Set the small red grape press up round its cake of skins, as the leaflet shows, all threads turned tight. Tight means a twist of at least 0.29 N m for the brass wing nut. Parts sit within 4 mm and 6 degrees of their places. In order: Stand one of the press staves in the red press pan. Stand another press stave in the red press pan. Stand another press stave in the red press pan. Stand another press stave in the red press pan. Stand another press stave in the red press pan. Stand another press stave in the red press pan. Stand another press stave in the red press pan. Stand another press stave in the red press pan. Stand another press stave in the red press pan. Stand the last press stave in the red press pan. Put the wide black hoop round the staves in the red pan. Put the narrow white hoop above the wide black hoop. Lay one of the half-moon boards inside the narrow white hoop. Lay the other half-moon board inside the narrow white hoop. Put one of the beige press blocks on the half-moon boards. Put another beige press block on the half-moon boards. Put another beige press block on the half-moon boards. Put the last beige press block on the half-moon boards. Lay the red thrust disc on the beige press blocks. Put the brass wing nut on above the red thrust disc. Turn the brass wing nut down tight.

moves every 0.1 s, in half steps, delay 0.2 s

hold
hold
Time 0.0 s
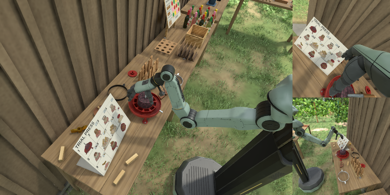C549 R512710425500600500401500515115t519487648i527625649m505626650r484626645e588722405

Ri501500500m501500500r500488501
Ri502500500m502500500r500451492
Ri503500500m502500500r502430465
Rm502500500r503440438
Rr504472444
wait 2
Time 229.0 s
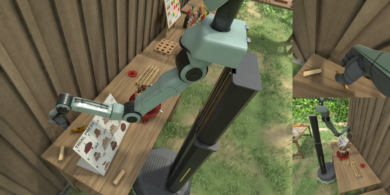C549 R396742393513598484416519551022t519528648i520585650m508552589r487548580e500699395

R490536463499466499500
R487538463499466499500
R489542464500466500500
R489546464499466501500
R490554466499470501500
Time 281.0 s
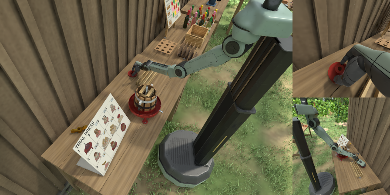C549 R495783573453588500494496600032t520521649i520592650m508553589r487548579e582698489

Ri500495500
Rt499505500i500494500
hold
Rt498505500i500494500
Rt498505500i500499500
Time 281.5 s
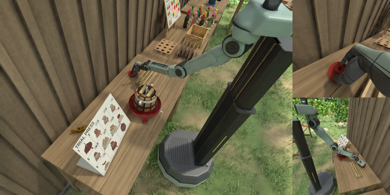C549 R495784573453588500494497600025t521525649i520585650m508552589r487548579e583698489

Rt498506500
R501504497t498506499
Rt498507499
Rt498506499
Rt499503499i501494499
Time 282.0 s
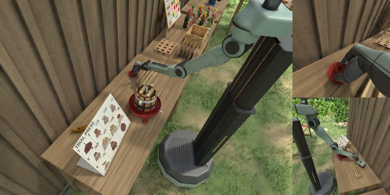C549 R495784573453588500494497600018t521531649i520584651m508553589r487548579e583698489

Rt500509497i502487497m500500497r500500498
Rt500516496i503481495m500500496r500500496
Rt500518496i503480495
R502500499m500500496r500500496
R502486499t500517495m500500496r500500497
R500466500m500500496r500500497
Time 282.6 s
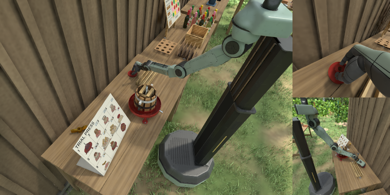C549 R495784573453588500494497600015t521533649i521582650m508553585r487548575e583698489

R499446498m500500496r500501497
R502436492501496502500
R507436478500490500500t502518495i502482495m500500496r500501497
R510434468500484500500
R513438452501478502500t503518495m500501497r500501497
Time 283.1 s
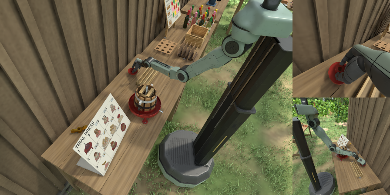C549 R496773571453588499492497600016t519532648i521581650m508553580r487549571e587702485

R515440442501472502500
R517440434500468500500
R519440429498464501500r500502499
R519444424498464501500
R518446423498464501500
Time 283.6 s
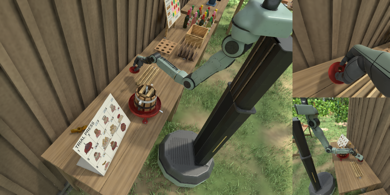C549 R501755554455588487465496594016t520532649i520581650m508554576r487551568e601711473

R519446422498462501500
R520446423498462501500
R519446424498462501500
R518448423498462501500
R518448423497464499500
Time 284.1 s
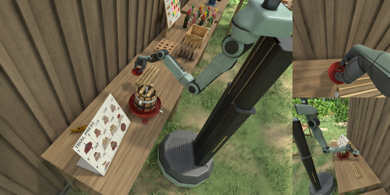C549 R506742534461588474438496578016t520532649i520581650m508554576r487552567e607714467

R518448423497464499500
R518448423498462501500
R519448424498462501500
R519450424497462499500
R516450424497464499500
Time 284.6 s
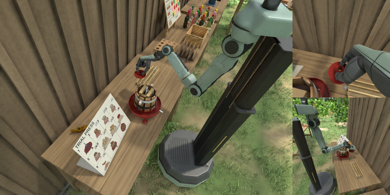C549 R512728511472589463415495553016t520532649i520581650m508554576r487552567e610715464

R515452422497464499500
R517454421497462499500
R518460420497462499500
R518468420497464499500
R517478425497466499500
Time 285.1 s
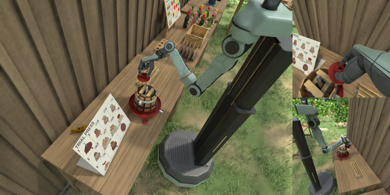C549 R518715489487589456402496521016t520532649i520581650m508554576r487552567e609715464

R515492435497472499500
R511506453497480499500
R505518475498488501500
R502520492
R501510497
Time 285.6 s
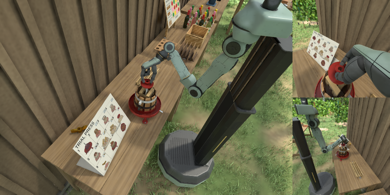C549 R523714472499589454400496495016t521532649i520581650m508554576r487552567e608715461

R500500500
hold
hold
hold
R501510502499498498500t503518495i502483495
R502524504500498496500
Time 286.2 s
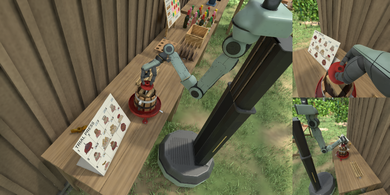C549 R523716472499588453400496494016t521532649i520581650m508554576r487552567e610715460

R502530504
R501532502500500500500
R500532500
R502530499
R502522499
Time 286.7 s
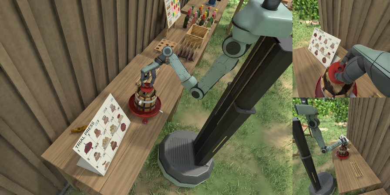C549 R523723472501588453400498493016t522532649i520581650m508554576r487552567e611716459

R500514500
R500506500
hold
hold
hold
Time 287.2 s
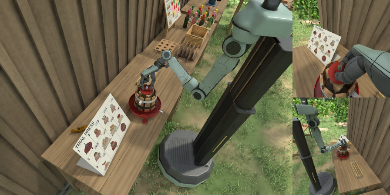C549 R523729472501588453400498493016t522532649i520581650m508554576r487552567e614716457

hold
R500500500t501509498i501491498
Rt499500500i500499500
Rt500499500i500501500
hold
Rt500499500i500501500
hold
Rt500495500i500505500m500500501r500500501
Rt499493500i500507500m500499506r500498505
Ri500505500m500500507r500498506
Rt498497500i499501500m500500507r500499506
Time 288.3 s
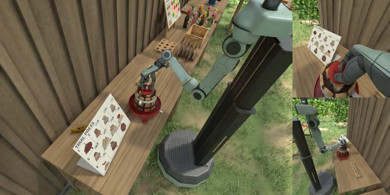C549 R523729472501588453400498493023t521528649i520586650m508554577r487552568e614716457

Ri500499500m500500507r500499506
Rt498499500m500499506r500499506
R500492500m500500503r500498505
R500478500t498499500m500500502
R500466500
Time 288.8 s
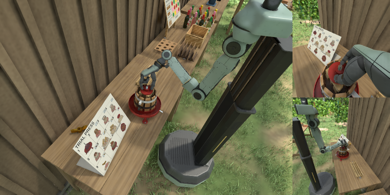C549 R523729472501588453400498493028t520524649i520589650m508552588r487549578e614716457

R500460500t500501500
R500456500t501500500
R500454500
R500456500
R500464500
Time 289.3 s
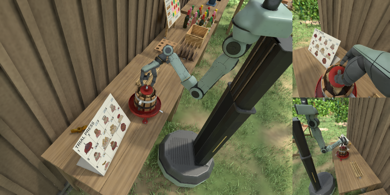C549 R523718472501588453400498494028t519523649i520589650m508553589r487548580e610716459

R500476500
hold
hold
R500500500
hold
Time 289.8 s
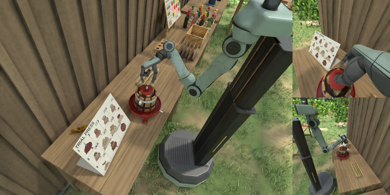C549 R523712472501588453400498493029t520523649i520589650m508553589r487548580e607715462

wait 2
B500500505
B500500514
B500500525
R499500498 B500500534
R498500496 B500500542
B500500549
